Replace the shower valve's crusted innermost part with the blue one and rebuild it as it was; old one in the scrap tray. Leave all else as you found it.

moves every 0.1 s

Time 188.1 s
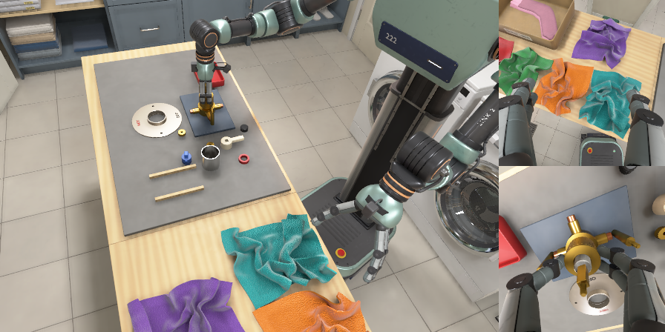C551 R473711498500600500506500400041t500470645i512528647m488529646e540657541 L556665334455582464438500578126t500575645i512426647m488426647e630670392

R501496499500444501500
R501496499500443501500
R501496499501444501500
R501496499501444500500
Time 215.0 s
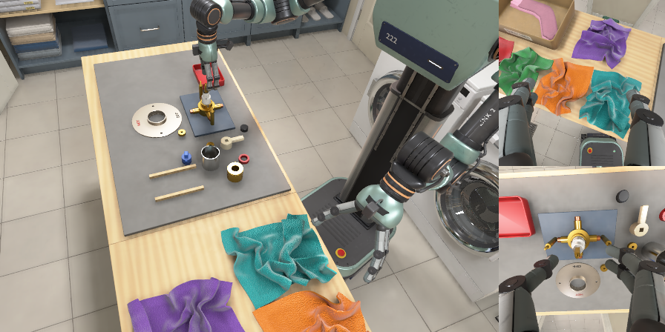C551 R474691497501600500536500407068t500457645i512542646m488542646e535651545 L556665334455581464438500578126t500575645i512426647m488426647e630670392

R491492506
hold
hold
hold
hold
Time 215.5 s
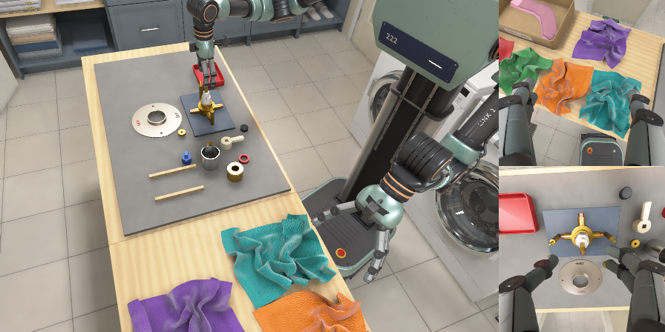C551 R472690498500600500536500407068t500457645i512542646m488542646e534649545 L556665334455581464438500578126t500575645i512426647m488426647e630670392

hold
R502499500
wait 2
R502502500t500505500i500496500m500496500
R503506499i500495500m500495500
R503512499t500505500i500495500
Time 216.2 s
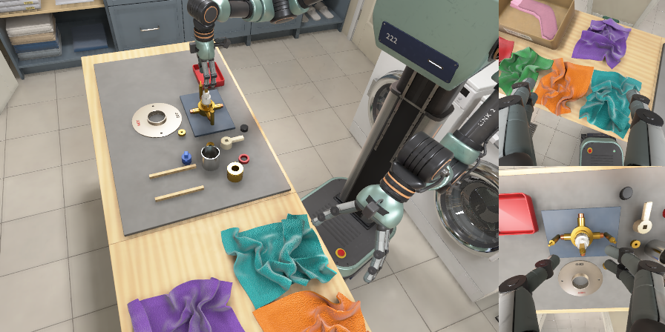C551 R473691497500600500536500407063t500460645i512540646m488540646e534650545 L556665334455581464438500578126t500575645i512426647m488426647e630670392

R502516500t500505500i500495500m500495500
R502520500t500505500i500495500m500495500
R502522500500500501500t500505500i500495500
R502523500t500504500i500495500m500495500
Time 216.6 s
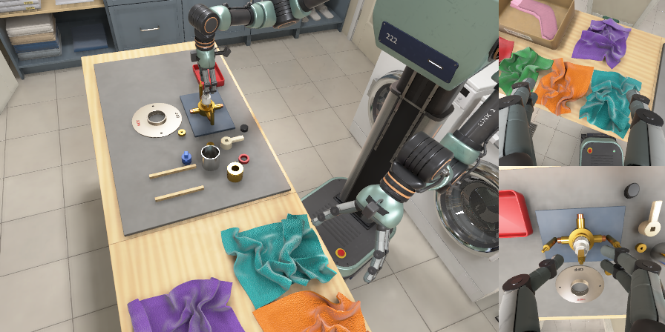C551 R473698497500600500536500407053t500465645i512535647m488535646e537653543 L556665334455581464438500578126t500575645i512426647m488426647e630670392

R501523500t500504500i500495500
R502521500t500504500i500495500m500496500
R501518500t500504500i500495500m500496500
R502514500t500504500i500495500m500496500
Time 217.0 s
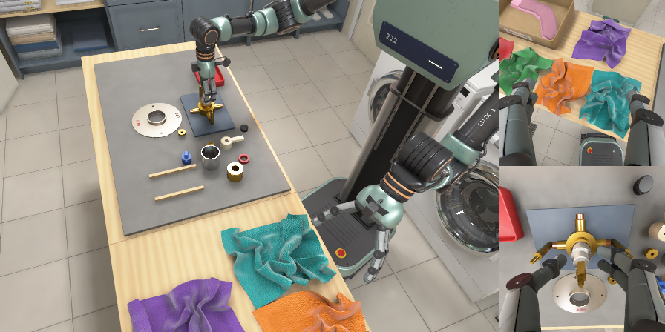C551 R473708497500600500536500407044t500469645i512530647m488531646e539657541 L556665334455581464438500578126t500575645i512426647m488426647e630670392

R501509500t500504500i500495500m500496500
R501504500t500504500i500495500m500496500
Rt500504500i500495500m500496500
Rt500504500i500495500m500496500
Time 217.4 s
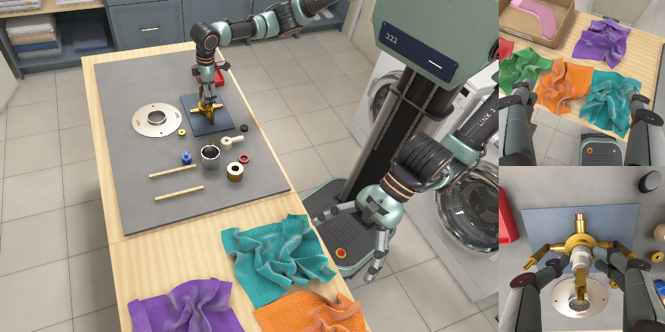C551 R473712497500600500536500407033t500475645i512523647m488526646e540658540 L556665334455581464438500578126t500575645i512426647m488426647e630670392

Rt500504500i500495500m500496500
Rt500499500i500495500m500496500
R502498500i500495500m500496501
Ri500498500m500496501
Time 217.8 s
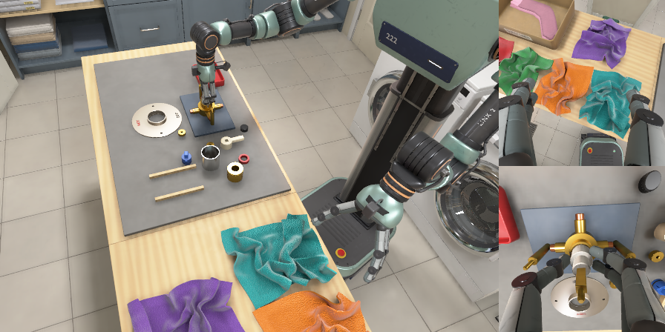C551 R473712497500600500536500407028t500475645i512519647m488522646e540658540 L556665334455581464438500578126t500575645i512426647m488426647e630670392

Ri500501500m500496500
Ri500501500m500495500
R501498500m500494500
R501497500t500501500i500498500m500499500
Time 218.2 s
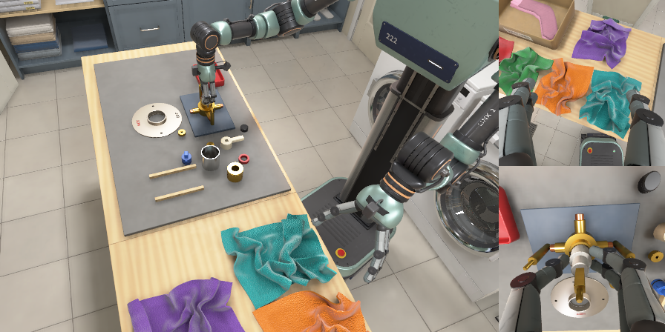C551 R473712497500600500536500407028t500474645i512519647m488518647e540658540 L556665334455582464438500578126t500575645i512426647m488426647e630670392

R501493500t500507498i500494498m500496498
R501488501t500510497i500492497m500494497
R501484501t500510497m500493497
R502482499t500511497i500492497m500492497
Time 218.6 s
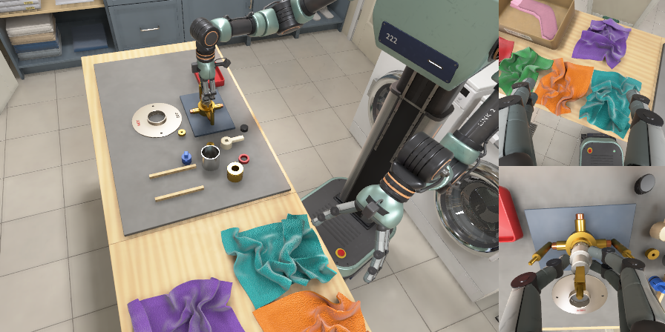C551 R473708497500600500536500407024t500476645i512517646m488517646e539657542 L556665334455581464438500578126t500575645i512426647m488426647e630670392

R503481493t500513496i500491497m500491497
R504483486i500490497m500490497
R506485475t500515495i500488496m500488496
R508488465t500517494i500487495m500487495
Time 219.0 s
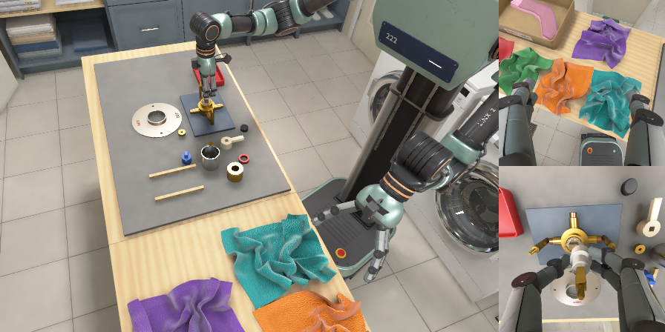C551 R474701492500600500536500407023t500476645i512516646m488517646e538657538 L556665334455581464438500578126t500575645i512426647m488426647e630670392

R511491455i500487495m500486495
R512494448t500519493i500486495m500485494
R513498441
R513501437
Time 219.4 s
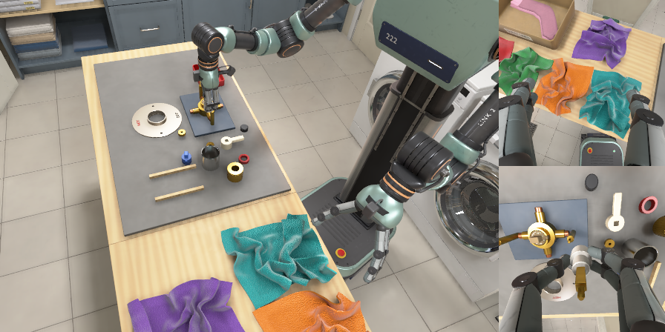C551 R478700471500600500536500407023t500477645i512516646m488517646e539665516 L556665334455582464438500578126t500575645i512426647m488426647e630670392

R514504433t500516495i500488496m500487496
R515506432t500512496i500490497m500490496
R515508433t500513496m500489496
R514511435t500515495i500488496m500487495
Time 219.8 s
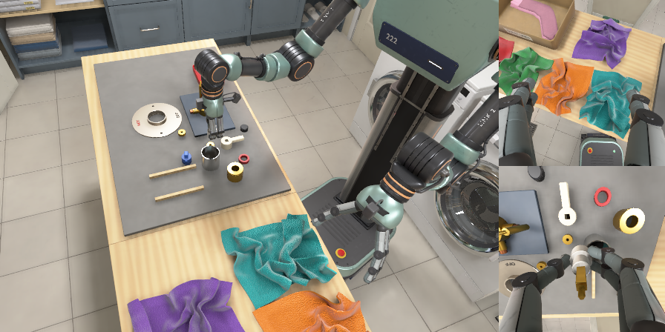C551 R482702446500600500536500407023t500477645i512516646m488517646e545665488 L557666334455582464438500578126t500575645i512426647m488426647e630670392

R513514440t500517494i500486495m500486495
R512516446t500518493i500485494m500485494
R510519453
R508522461
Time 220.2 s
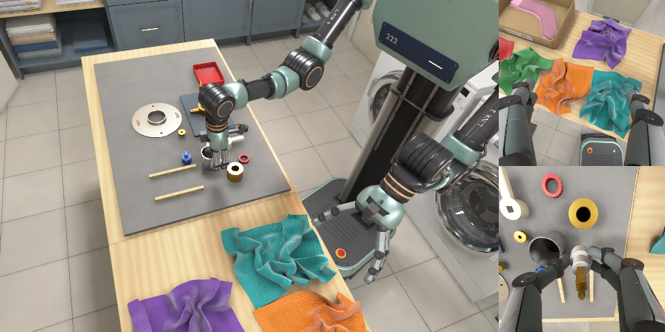C551 R487710419500600501536501407023t500477645i512516646m488517646e547658471 L557666334455581464438500578126t500575645i512426647m488426647e630670392

R506526472
R505528482
R503527491
R501523498
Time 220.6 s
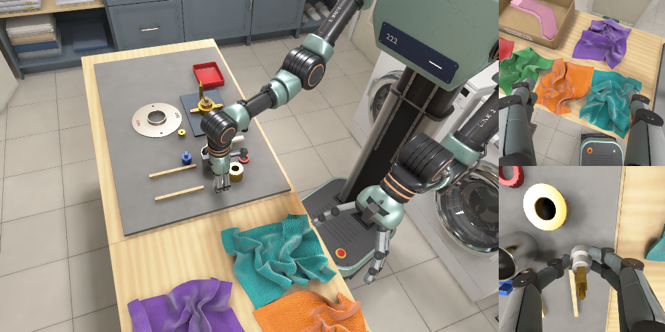C551 R488721410500600501536501407022t500477645i512516646m488517646e546652465 L557666334455581464438500578126t500575645i512426647m488426647e630670392

R501515501
R500507502
Rt500516495i500488496m500487495
Rt500513496i500490497m500489496
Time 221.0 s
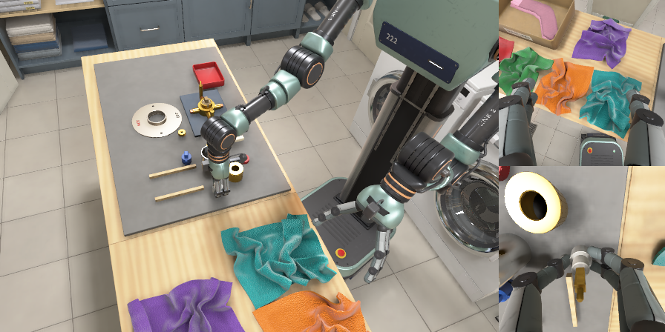C551 R488726410500600500536500407022t500477645i512516646m488516646e545651464 L557665334455581464438500578126t500575645i512426647m488426647e630670392

Rt500515495i500489496m500488495
Rt500518494i500487496m500486495
Rt500514495i500490496m500489496
R501501501t500505499i500496499m500496499
Rt500499500i500501500m500501500
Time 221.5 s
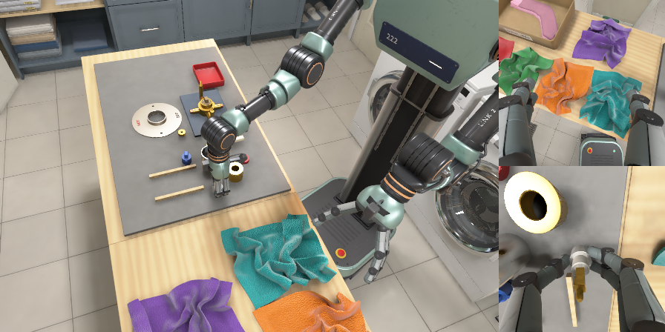C551 R488726410500600500536500407023t500476645i512516646m488516646e545651464 L557666334455581464438500578126t500575645i512426647m488426647e630670392

Rt500498500i500502500m500502500
Rt500497500i500504500m500504500
R501499502t500496500i500504500m500505500
Rt500493500i500511500m500511500
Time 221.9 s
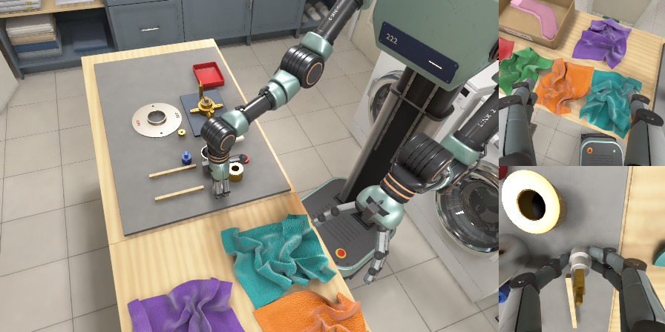C551 R488726410500600500536500407030t500472645i512519646m488520646e545651464 L557666334455582464438500578126t500575645i512426647m488426647e630670392

R502496502t500496500m500509500
R502495501t500499500m500506500
R501488501t500502500
R500479501
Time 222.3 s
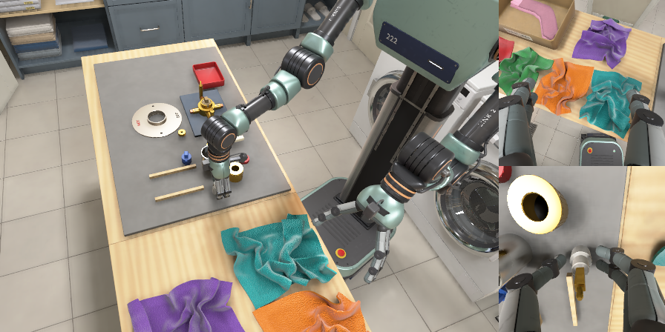C551 R488724410500600500536500407042t500469645i512528646m488528646e545652465 L557665334455581464438500578126t500575645i512426647m488426647e630670392

R501472501
R502469501
R502466501
R501467502500501500500
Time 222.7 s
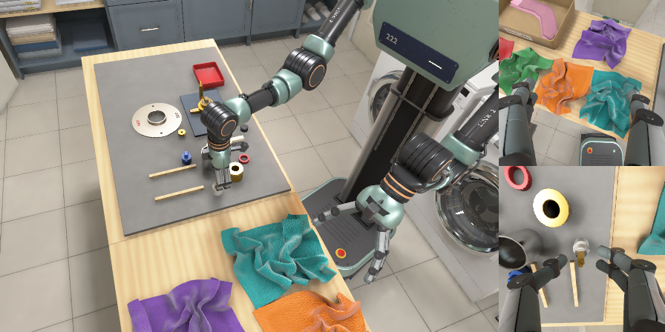C551 R488712410499600500536500407041t500470645i512529646m488528646e547654465 L557666334455582464438500578126t500575645i512426647m488426647e630670392

R499472508500505500500
R498477515500510500500
R496482526500517499500
R494486536500522499500
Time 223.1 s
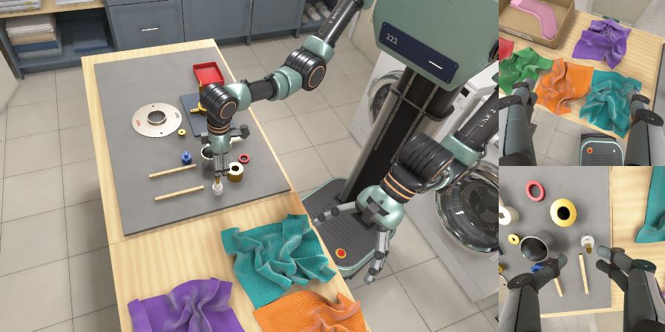C551 R488702415500600500523500403041t500470645i512529646m488528646e547656468 L557666334455582464438500578126t500575645i512426647m488426647e630670392

R491490546500526500500
R491493552500528500500
R489495560500529500500
R488497565500529500500
